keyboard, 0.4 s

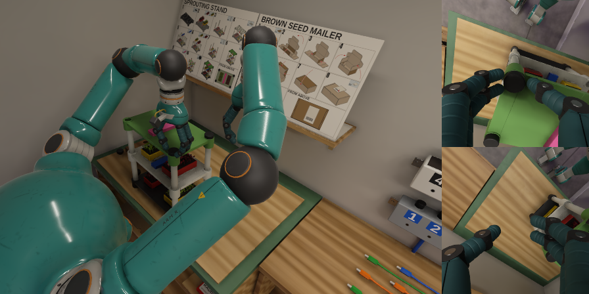R 90 369 588, -1 100 0, -100 -1 0, 39, tips 0 -29 145, 12 28 147, -12 28 146. L -101 439 617, -1 100 -1, -88 0 47, 30, tips 0 24 146, 12 -23 147, -12 -23 146. Base. Camera 768, 5 57 82, 100 -8 0

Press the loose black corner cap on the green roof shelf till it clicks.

L> f4 x9 index 0 5 0 middle 0 -1 -1
